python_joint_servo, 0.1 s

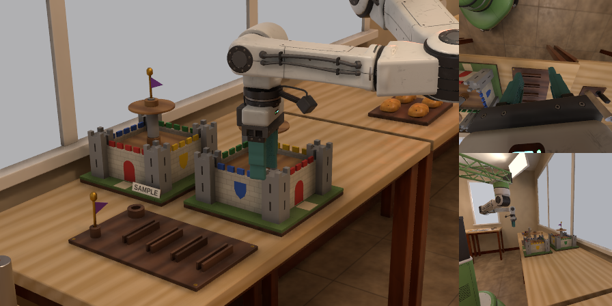R joints -102 80 96 128 -78 -91 -3, 575 195 250, 0 1 -100, 39 92 1, 52. Torso joints 560. Base. Camera 667 1494 771, -2 -93 -35, -100 3 -2
arm.servo_j([-1.774, 1.404, 1.677, 2.228, -1.369, -1.593, -0.055])
arm.gripper.move(0.052)
torso.move(0.560)
base.move(0.000, 0.000, 0.000)

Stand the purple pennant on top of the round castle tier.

arm.servo_j([-1.751, 1.393, 1.687, 2.215, -1.354, -1.589, -0.058])
arm.gripper.move(0.042)
